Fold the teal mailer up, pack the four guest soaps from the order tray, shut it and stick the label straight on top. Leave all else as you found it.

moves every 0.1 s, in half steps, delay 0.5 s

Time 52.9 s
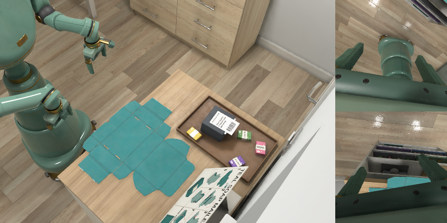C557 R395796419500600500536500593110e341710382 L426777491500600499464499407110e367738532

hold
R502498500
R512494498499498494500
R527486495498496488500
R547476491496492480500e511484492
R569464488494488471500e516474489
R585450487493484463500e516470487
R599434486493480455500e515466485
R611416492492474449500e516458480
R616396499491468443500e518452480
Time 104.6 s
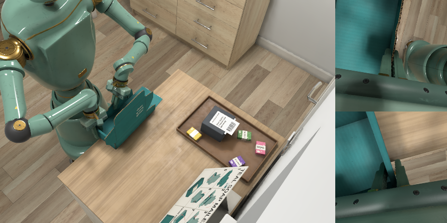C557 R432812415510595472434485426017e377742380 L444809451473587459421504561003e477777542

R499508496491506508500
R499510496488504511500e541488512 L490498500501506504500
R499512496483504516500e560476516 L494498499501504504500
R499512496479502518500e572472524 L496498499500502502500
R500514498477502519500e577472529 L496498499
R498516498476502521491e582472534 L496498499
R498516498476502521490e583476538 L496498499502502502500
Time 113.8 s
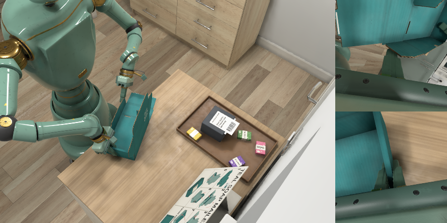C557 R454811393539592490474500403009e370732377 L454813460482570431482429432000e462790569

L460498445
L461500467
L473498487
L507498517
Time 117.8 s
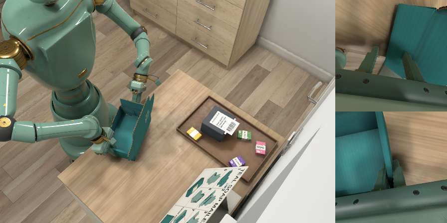C557 R454810393541591493473504404010e368732377 L470804449480569431481428433054e470786556

L502496481499500494500
L504502467498500492500
L504506460498500492500
L505506464497500495500
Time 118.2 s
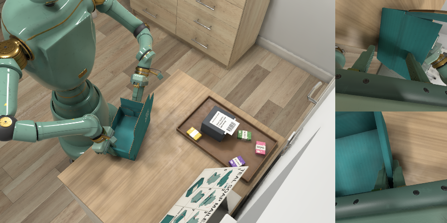C557 R454811393540591490474500404009e370732377 L472796451480568429479426436066e474782558

L505504475497500495500
L502502487
L501500496
hold
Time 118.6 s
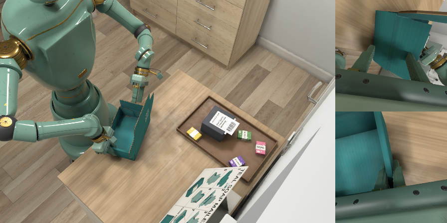C557 R454811393540591489474500404009e370732377 L473794447483568429475427436066e475782554

hold
L496506491504498499500
L492512481506496499503
L489520476512496498500
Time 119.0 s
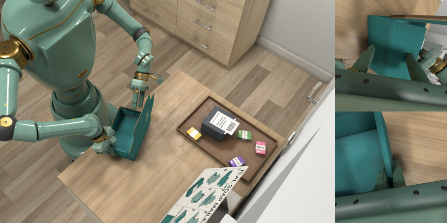C557 R454811393539591489473500404009e370732377 L474795442485568428472427437066e474782549

L489526476517496495504e491498457
L493532483521496494500
L494534491521496494493
L498530498519498494500
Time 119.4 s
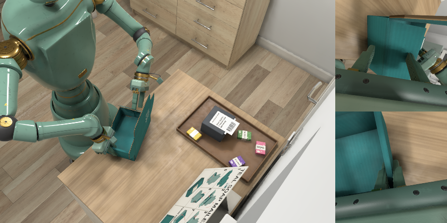C557 R454811393539591489473500404009e370732377 L474796441485568428472428437066e474782548

L501524504513498495491
L501518504510500498500
L501516504506500499493
L501514504504500499500
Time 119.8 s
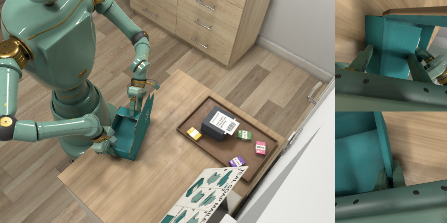C557 R454811393539591489474500404009e370732377 L472801437489576436472436429074e472782540

L499514504504500499494
L501514504504500499500
L499512504504500497493
L501512504505500495494
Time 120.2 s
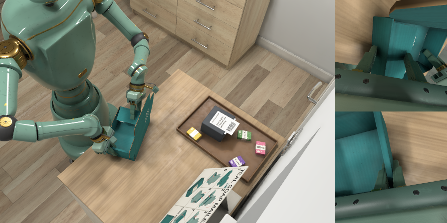C557 R454811393540591489474500404009e370732377 L472806437493583445471445422058e473781537

L498510502508500490497
L500506502513498483500
L498502502518496478497
L498504500524494475500
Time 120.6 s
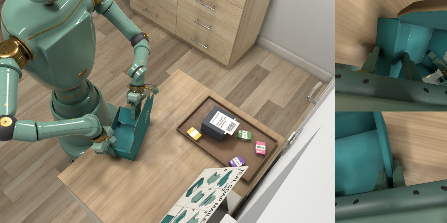C557 R454811393539591489473500404009e370732377 L472808438494585447471448420046e473781537

L497508496532492475496
L498514498541490480500
L498516498546488485493
L499514504544488487500
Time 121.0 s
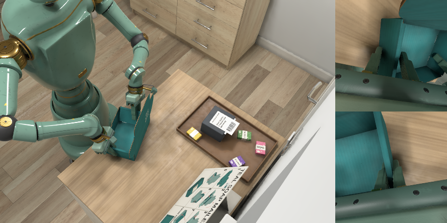C557 R454811393539591489473500404009e370732377 L472810439501588452468455417038e473780535

L500512508539490490490
L500510512529492494500
L503510514525494495490
L502508512520496496490
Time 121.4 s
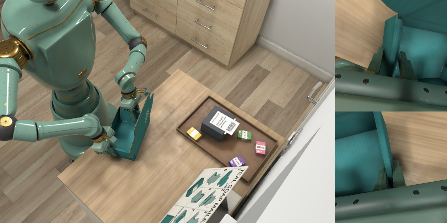C557 R454811393539591489474500404009e370732377 L472812439519595474467481407032e471776523

L502508510512498498490
L501506504506498499492
L500506502504498499492
L500506502506498499492
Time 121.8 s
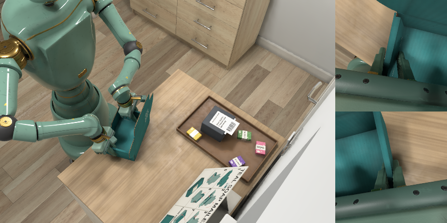C557 R454811392539591488474499404009e370732377 L473813440528596501474508404024e467771511

hold
hold
hold
hold
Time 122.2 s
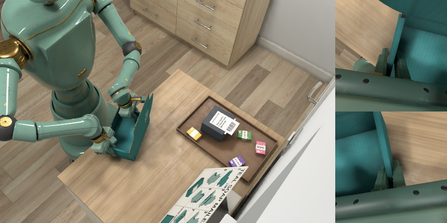C557 R454811392539591489474499404009e370732377 L473813442529595507476514404015e466770509

L501508504514498497500
L501508506518498496500
L501510506523496493500
L501512506529496492500
L501514506531496492492
L501514506533496491491e474470454
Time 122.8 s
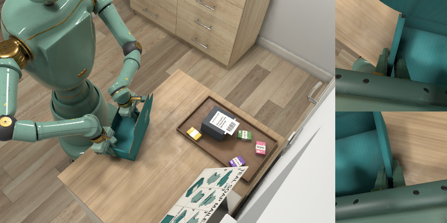C557 R454811392539591489474499404009e370732377 L473813442529596505475513404014e466770510

L501516506533498491490e474468452
L501516506531498492490e471470455
L501518506527496493490e469474459
L501518506523496493490e473478465
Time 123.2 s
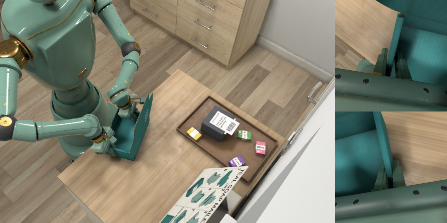C557 R454811392539591489474499403009e370732377 L473813442531594513475521405019e465769507

L501518504519496494490e474486473
L501516504516496497490
L499516504514496497490
hold
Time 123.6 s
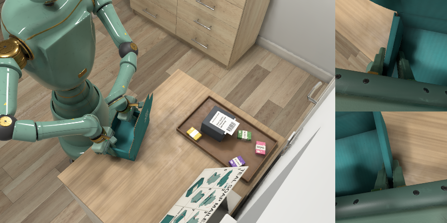C557 R454811392539591489474499403009e370732377 L473813443535590525476534409026e463764502

L498516502512498498500
hold
hold
L498514502512498498515
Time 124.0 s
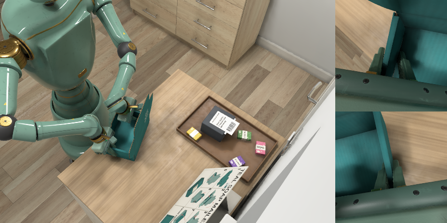C557 R454811392539591489474499404009e370732377 L474813443536589529477538411029e462761499

L498512502512496498513
L498498502506496499500e500484490
L498486502498498500500e518478500
L496462499486500503500e544468516
L491438498475500507500e565454530
R501500504 L490424502467498511503e578442542
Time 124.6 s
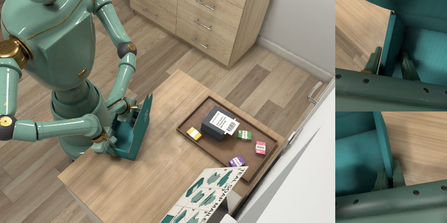C557 R454811393539591489474499404009e370732377 L474814443536588530477540411042e461761498

R504498509 L492422512468500513500e573448551
R514490528500504500500 L501430536474504511500
R526482546500508500500 L512442561484510509500
R535478560500510500500 L523450583490514510500
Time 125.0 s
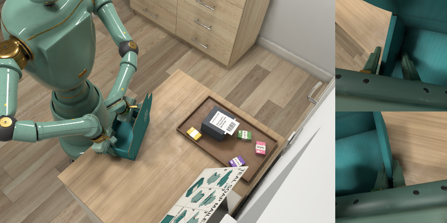C557 R454811393540591490474500403009e370732377 L473810443536589529478538410042e465757499

R540480569500512500500 L527456596494518509500
R541488573500512500500 L529460602496518509503e547490611
R542494575500512500500 L529460602498518509500e537492611
R542498575500512498500 L529460602497518507500e527490613
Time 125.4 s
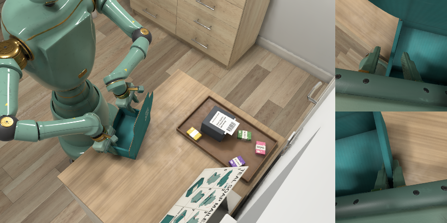C557 R455810395539591489473500404009e372732377 L472795446530595508475516404045e481747510

R542498575500512498500 L529460602497518507500e517492615
R540498576502510500500 L528460600497516507500
R539498572502510500500 L527464595499516506500
R529498555500508498500 L520472571499512506503
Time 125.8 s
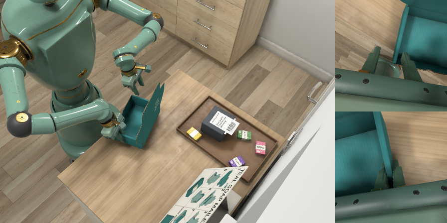C557 R464807409538591486465500406009e385731381 L477785465524597498463507407048e493744531

R519498533500506498500 L513484544501508504500
R507500515 L504492522
R503500505
L498498500500500500500
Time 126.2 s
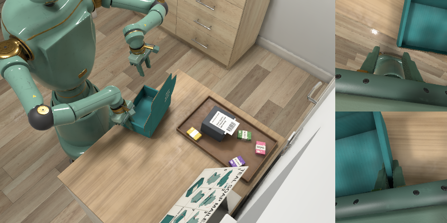C557 R472806425536591482457500410009e400733390 L484777485518598492452502413048e497742556

R498498500
hold
hold
hold
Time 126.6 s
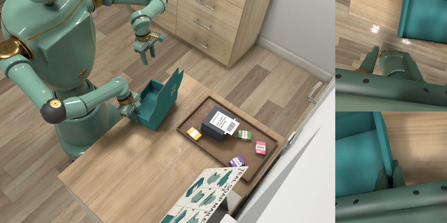C557 R477806433536591480452500412009e407734396 L487773496515598491446500416051e496740568

B500501499
B499504496
B498509492
B498514487
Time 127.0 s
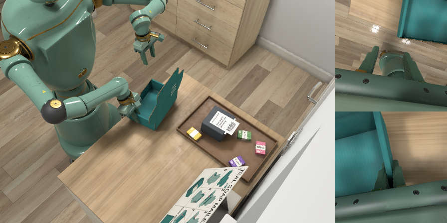C557 R477806433536591481452500412009e407734396 L487773496515598491446500416051e496740568

B497519483
B496524479
B496528474
B495533470
B495537467
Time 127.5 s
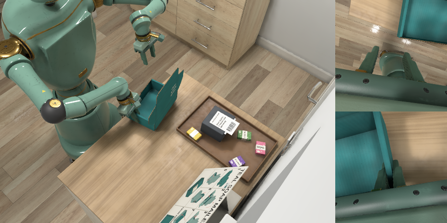C557 R477806433536591480451500413009e407734398 L487773496515598491445500417051e497740569

B494540463
B494544459
B493547457
B493550455
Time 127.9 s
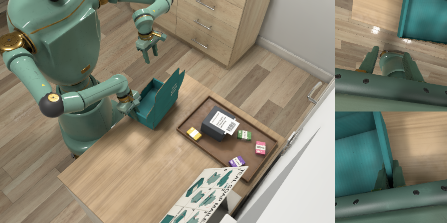C557 R476806436535591478446500416009e403734405 L490773498514598490440500420051e505740570

B493553453
B493555451
B492557448
B492558447
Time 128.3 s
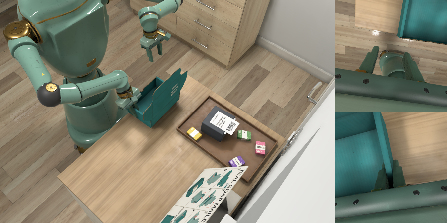C557 R474806441532591475437500422009e399734417 L495773501513598488432500427051e517740570

B492560446
B493560446
B493559447
R500500498 B492559447
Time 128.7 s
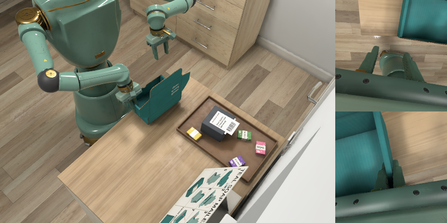C557 R473806447528591470427500431009e395734434 L502773504511598486422500437051e534740569

B492558447
B493556449
B493555450
B493553452
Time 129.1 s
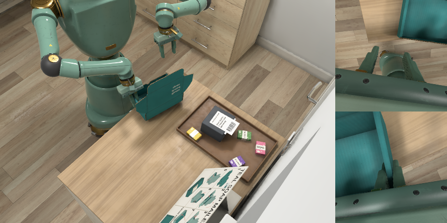C557 R473806454523591466417500444009e394734453 L510773506509598485413500450051e552740566

B493551454
B493547458
B494544460
B494540463
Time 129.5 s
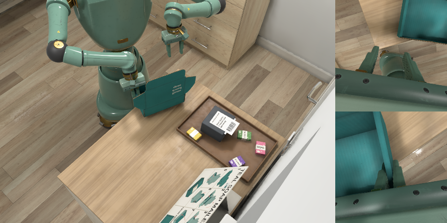C557 R474806461518591463410500457009e396734473 L518773506506598484407500464051e569740559

B495537467
B495533471
B496529474
B496524478
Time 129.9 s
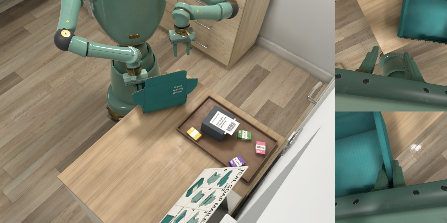C557 R475806467512591461405500470009e399734489 L526773506504598483403500477051e583740551

B497519482
B498514487
B498509492
B499504496
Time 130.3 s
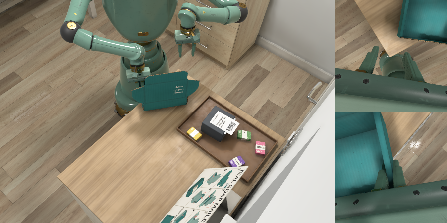C557 R477806471508591460402500479009e404734501 L531773505502598483401500487051e592740544

hold
hold
hold
hold
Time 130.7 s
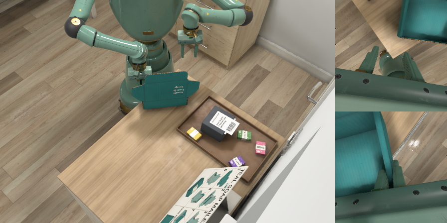C557 R478806473506591460401500485009e406734507 L534773504501598482400500492051e597740540

B500501499
B500505494
B500512487
B500520480
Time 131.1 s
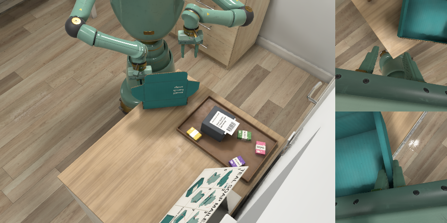C557 R478806474506591460401500486009e407734508 L534773504501598482400500493051e598740539

B499527473
B499533466
B500539460
B501545454
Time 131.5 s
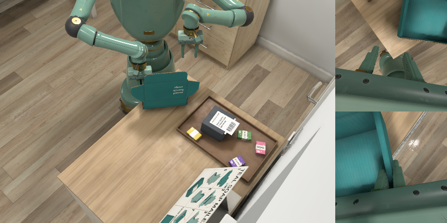C557 R478806474506591460401500486009e407734508 L534773503501598482400500494051e598740539

B501549449
B501554444
B501557442
B501559440
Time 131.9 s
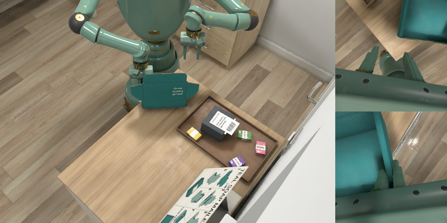C557 R478806475503591459400500494009e410734515 L537773500500598482400500501051e603740531

B501561437
B501561438
B501561438
B502558440
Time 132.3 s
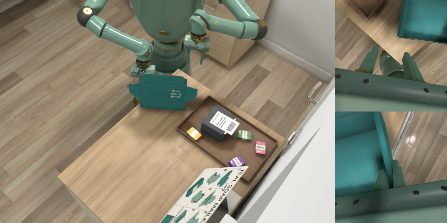C557 R479806477497591459400500509009e418734527 L541773494497598483401500516051e611740514

B502557442
B501553446
B500549450
B500545454
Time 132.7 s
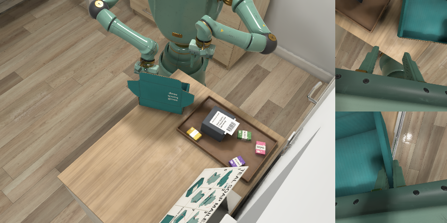C557 R481806480489591461404500527009e430734539 L545773485494598483406500534051e617740492

B500538461
B500532467
B500526473
B500519481
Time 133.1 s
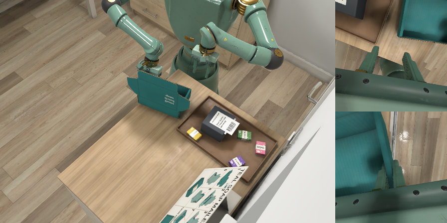C557 R484806481483591463409500543009e443734549 L547773475491598485413500549051e620740470

B500511489
hold
hold
hold
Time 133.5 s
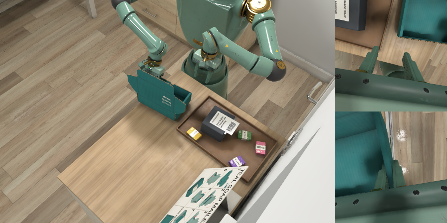C557 R485806482478591465415500553009e453734555 L547773469490598486420500559051e619740455

hold
R498502502 L513500491500498500500
R495504505 L527498480498496500500
R491508508 L548498466496492501500
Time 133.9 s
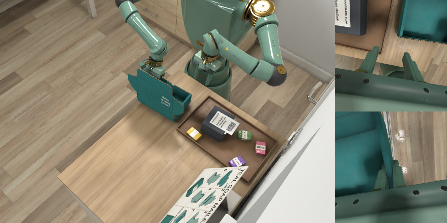C557 R486806483477591466417500556009e456734556 L547773467489598486422500562051e618740450

R490512510 L564498453495488503500
R490516510 L571500447495488503500e586502522
R489516508 L573500447494488501500e585500526
R493510505 L573500445494486501500
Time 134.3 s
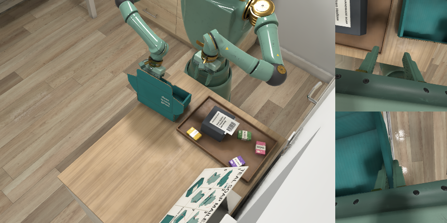C557 R485807483477591466417500556009e456734556 L548773466489598486422500562051e619740450

R496504503500500500527 L573498445494486501500
R498498502 L575500444494488501500
R500488502504500499500 L573502447494488501503
R503462504507500495500 L567514450496488501500
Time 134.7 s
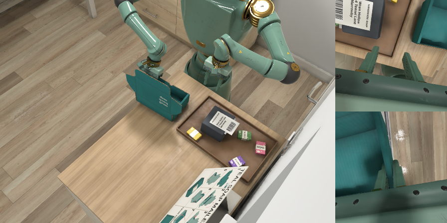C557 R483809485477591466417500556009e455736558 L560773457488598482417500556051e635740453

R503436505511500492500 L564528453496488503500
R502420512515500491500 L562540453495486503500
R502418522516500491500 L560546455494486501500
R498428549513502491500 L560548455494488501500
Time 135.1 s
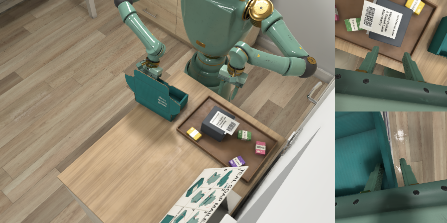C557 R482811485477591466417500556036e454737559 L575773445489597478412501548051e652737460

R496442580509504494500 L560550455495488503500
R494456603505504497500 L559548458495488503500
R492460614505504497500 L559548458495486503500
R493462618505506497500 L558550456495486503500
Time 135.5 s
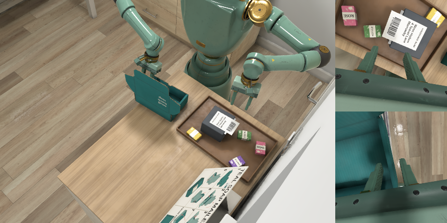C557 R483799487482594473417500556036e453729560 L589779434489596474408501539054e665730469

R493464620504506497500 L558550456495488503500
R493464620504506497500 L555546460494488501500
R494466613506506499500 L546540466496490501500
R495474589 L529524480498494502500
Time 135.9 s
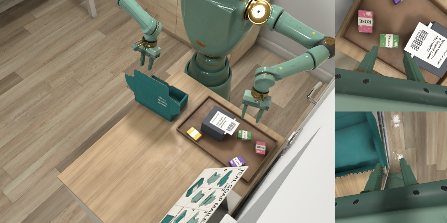C557 R482787501485597479418500558036e447721570 L602789424491595469405501531054e670723474

R498484562504502499500 L513512491
R498492531 L502502498498498500500
hold
hold
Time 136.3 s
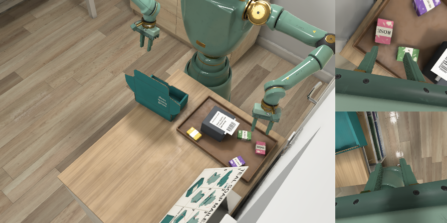C557 R480779526487597481421501561036e441716591 L614800415492593464403500522054e672721476

R500500502
L500502500
L499512494
L497526484
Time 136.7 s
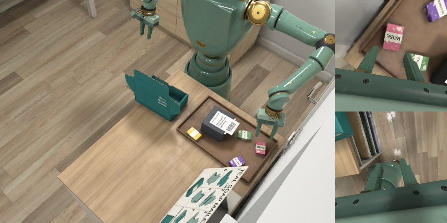C557 R480775539487598483422500562036e440715604 L618803412492593463402500520054e672722476

L496540478
L493546477
L494538481
L498526488
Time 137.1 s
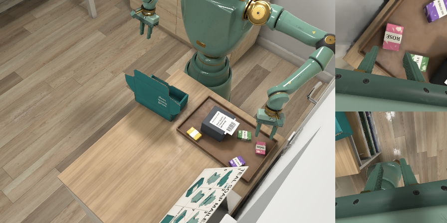C557 R480775540487598483422500562036e440715604 L618803412493593463402500519054e672722476

L499512496
hold
hold
L500500500500500500479
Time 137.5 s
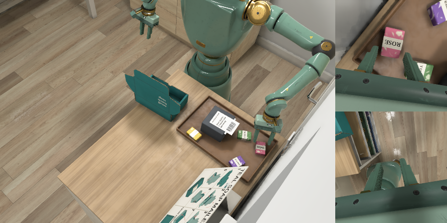C557 R480775540487598484422500562036e440715604 L617811408493593463402500519054e669729473

hold
hold
hold
hold
